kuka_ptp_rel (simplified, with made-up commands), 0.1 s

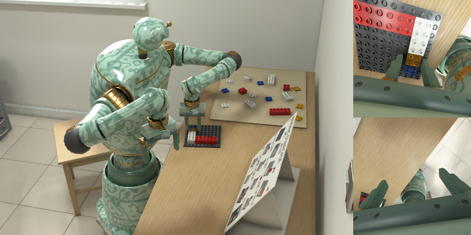R joints 152 79 -108 112 -130 148 -170, 404 -411 234, 1 0 -100, -55 -83 -1, 110. L joints 101 16 -91 129 -130 110 6, 335 21 36, 1 0 -100, -95 -31 -1, 40. Torso joints 206. Base. Camera 971 -1417 1144, -37 74 -56, 91 42 -5

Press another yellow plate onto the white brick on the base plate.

R: PTP_REL {A1 -0.02, A2 -0.05, A3 0.02, A4 0.01, A5 0.04, A6 -0.02, A7 0.07}
L: PTP_REL {A1 1.03, A2 3.18, A3 0.49, A4 0.04, A5 0.25, A6 -0.63, A7 -1.82}
